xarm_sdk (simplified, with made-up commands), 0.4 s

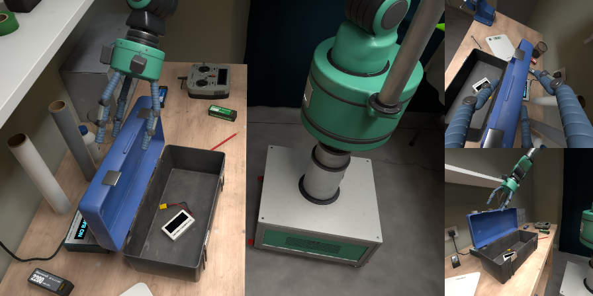R 591 564 295, 14 65 -75, 37 67 65, 92. Camera 285 994 798, 13 -66 -74, -98 -19 0
arm.set_servo_cartesian([590.7, 564.4, 294.7, 139.3, -8.5, 158.0])
arm.set_gripper_position(609)

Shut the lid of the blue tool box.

arm.set_servo_cartesian([584.2, 564.6, 295.3, 140.0, -6.9, 157.4])
